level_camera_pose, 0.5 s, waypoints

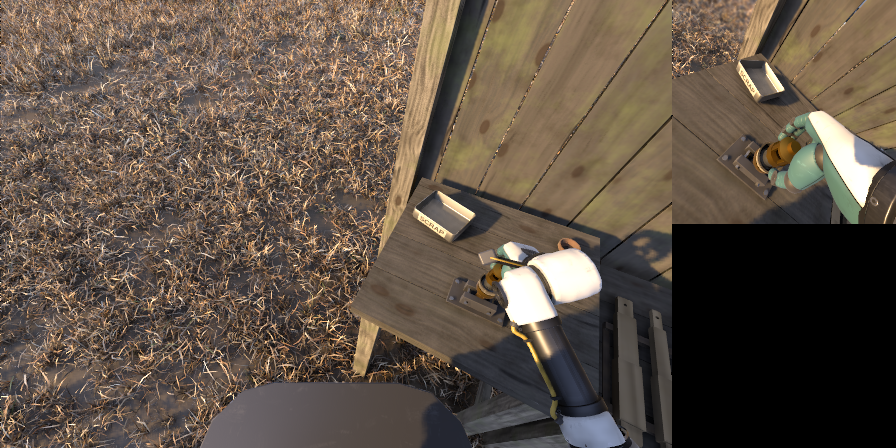R 362 602 330, -1 100 1, 32 0 95, 45, tips 15 16 124, 24 76 125, 7 77 125, -10 40 66, -22 39 60. Base. Camera 738, 0 78 63, 100 0 0
R591650332499600501532500595045t500500500i500500500m500500500r500500500l500500500 B500500500

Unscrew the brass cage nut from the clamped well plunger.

R591650333500600500599500511045i501500500l501500499
